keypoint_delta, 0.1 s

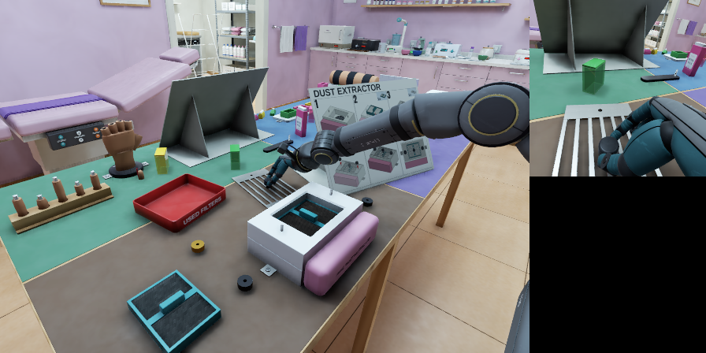R 21 399 723, -59 80 -1, -2 0 100, 11, tips 12 23 104, 13 55 105, 6 38 53. Base. Camera 428, 1 47 88, 100 -2 0

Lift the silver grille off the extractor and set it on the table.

R500501500501499495500499504t500497500i500503500m500500500 B500500500
